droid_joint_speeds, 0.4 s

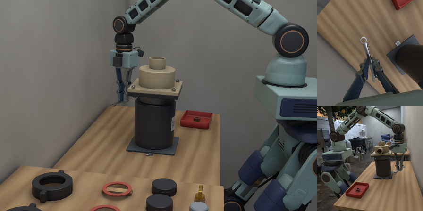R joints 11 53 -19 77 19 53 90, 581 -229 131, -1 0 -100, -83 56 1, 13. Torso joints 354. Camera 507 1360 571, -4 -96 -28, -100 3 4

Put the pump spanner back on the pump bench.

[0.07, 0.42, 0.18, -0.27, -0.06, -0.20, -0.41, 1.00, 0.000]
